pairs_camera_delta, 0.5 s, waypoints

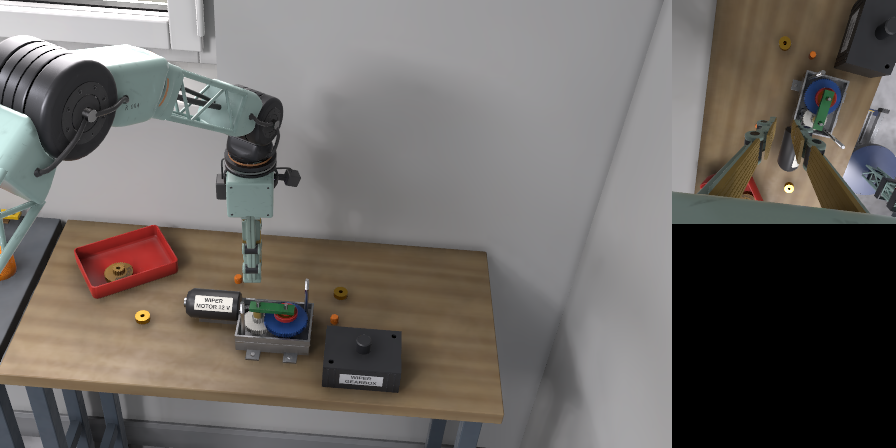R -160 77 1627, -5 76 64, 4 65 -76, 31. Camera 1237, 5 -76 -65

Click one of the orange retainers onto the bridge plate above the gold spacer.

position x=-36 y=-5 z=+76 rotation rx=+1.0 ry=-4.6 rz=-4.1
